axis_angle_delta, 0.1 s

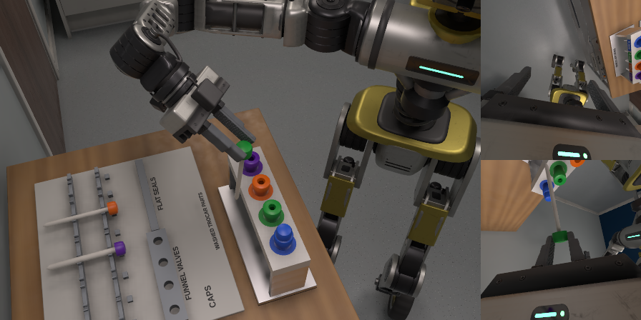R 392 -263 320, 5 80 -60, -100 5 -3, 26. L 307 149 382, 0 0 -100, 0 -100 0, 110. Base. Camera 848 -81 910, -57 -23 -79, -37 93 0

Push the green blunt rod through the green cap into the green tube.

right position: 0.2 2.0 0.0; rotation: 0.89 0.26 -0.37 5.4; gripper: 0.0
base: 0.0 0.0 0.0
